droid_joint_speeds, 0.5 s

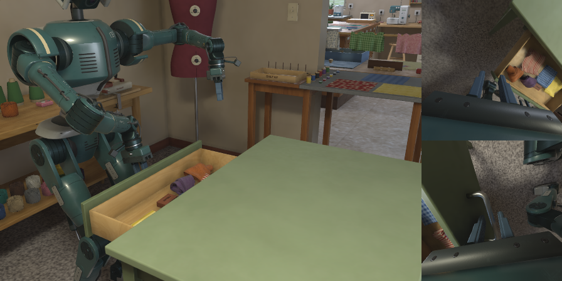R joints 66 9 -121 110 36 -77 31, 285 -3 711, 30 1 -95, -95 1 -30, 28. L joints 85 93 -89 121 -91 75 53, 363 398 939, 17 -10 -98, 41 -90 16, 31. Torso joints 389. Base. Camera 1233 -976 1362, -52 78 -35, 83 55 -2

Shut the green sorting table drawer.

[0.00, 0.00, 0.00, 0.00, 0.00, 0.00, 0.00, 1.00, 0.00, 0.00, 0.00, 0.00, 0.00, 0.00, 0.00, 0.72, 0.000, 0.000, 0.000, 0.000]
